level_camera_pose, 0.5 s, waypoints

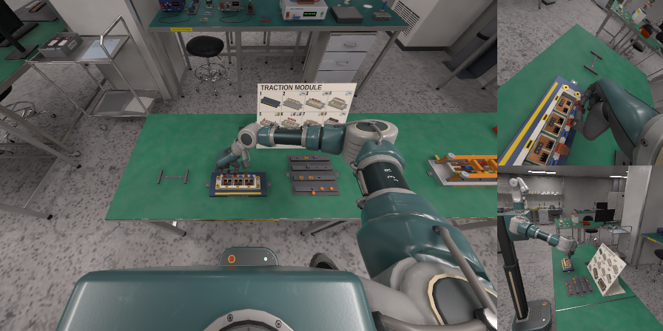R -86 628 321, 5 99 -13, -100 5 0, 3, tips 17 33 107, 19 58 108, 7 44 67, -10 42 59, -21 40 54. Base. Head 0 60. Camera 688, 0 87 50, 100 0 0
R478657330505599487400505500003t500500500i500500500m500500500r500500500l500500500 B500500500 E500500

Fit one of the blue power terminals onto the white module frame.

R479659330509598483401510502000t500504498i501496498r500499500
